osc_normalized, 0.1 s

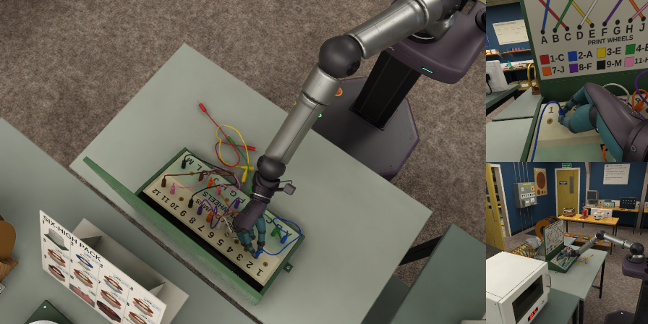R 840 -11 934, 52 62 -59, 85 -35 38, 0, tips 18 35 125, 16 55 126, 7 45 63, -10 43 56, -22 42 51. Base. Camera 993 70 2192, -25 -20 -95, -60 80 -1

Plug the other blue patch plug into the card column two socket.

[0.002, 0.001, -0.012, -0.003, -0.015, 0.003, 1.00, 0.000, 0.000, 0.000, 0.000, 0.000, 0.000, 0.000, 0.000, 0.000, 0.000, 0.000, 0.000, 0.000, 0.000, 0.000, 0.000, 0.000, 0.000]
